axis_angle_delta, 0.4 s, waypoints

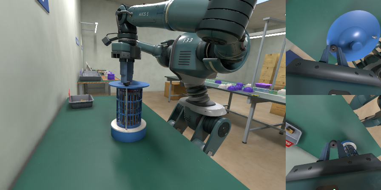R 352 -162 298, 0 0 -100, -83 56 0, 23. L 428 133 255, 0 0 -100, -80 -60 0, 23. Base. Camera 552 623 320, -35 -91 -24, -94 35 4

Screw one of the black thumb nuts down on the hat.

right position: 0.0 0.0 0.0; gripper: 0.1
left position: -0.1 0.0 0.0; rotation: -0.02 -0.01 -1.00 2.4; gripper: 3.8
base: 0.0 0.0 0.0
